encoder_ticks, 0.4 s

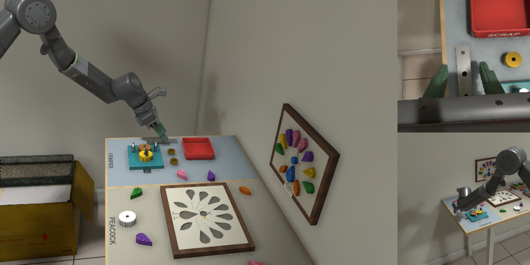R joints -46 61 70 -46 24 -111, 646 451 35, 55 15 -82, 27 -96 0, 48. Torso joints 410. Camera 771 -696 680, 0 88 -48, 99 5 10
1523,2745,2850,1524,2323,788,48,410

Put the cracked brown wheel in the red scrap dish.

1521,2696,2844,1619,2354,724,50,410
